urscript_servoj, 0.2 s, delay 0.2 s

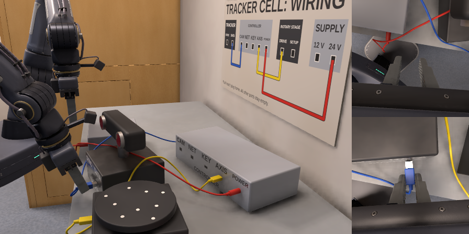R joints -17 34 -9 112 -4 23 -39, 469 -92 48, 22 26 -94, 77 -64 0, 15. L joints -36 18 0 116 -20 59 87, 332 61 153, 1 1 -100, 64 -77 0, 30. Torso joints 524. Base. Camera 900 -596 415, -35 89 -30, 93 36 0
servoj([-0.2961, 0.5927, -0.1526, 1.9518, -0.0768, 0.4009, -0.6763]) # right
rq_move(221) # right
servoj([-0.6220, 0.3142, -0.0080, 2.0320, -0.3455, 1.0242, 1.5210]) # left
rq_move(186) # left
set_torso([0.524])
set_base([0.000, 0.000, 0.0000])

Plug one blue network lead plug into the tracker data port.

servoj([-0.3241, 0.6285, -0.1545, 1.9021, -0.0739, 0.4180, -0.6490]) # right
rq_move(255) # right
servoj([-0.6190, 0.3148, -0.0084, 2.0306, -0.3432, 1.0241, 1.5165]) # left
set_base([0.000, 0.000, -0.0001])
